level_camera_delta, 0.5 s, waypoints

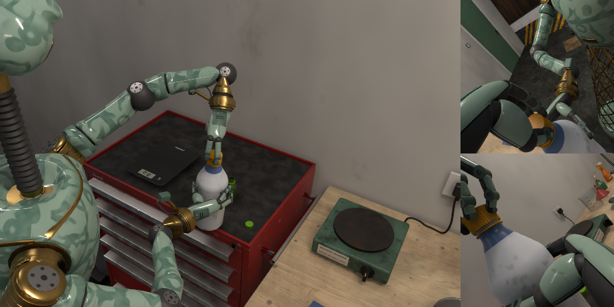R -34 695 822, 11 0 99, 99 1 -11, 77, tips 17 -8 104, 16 84 106, 2 80 106. L -41 589 820, -18 98 0, -7 -1 100, 20, tips 13 -23 103, 19 -50 103, -1 -62 106. Camera 867, 1 58 81, 100 -2 0

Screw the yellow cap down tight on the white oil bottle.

R498499501500499499485t494537500i502477503m501488499 L499501500501500500505t500503500i500497500m499497500
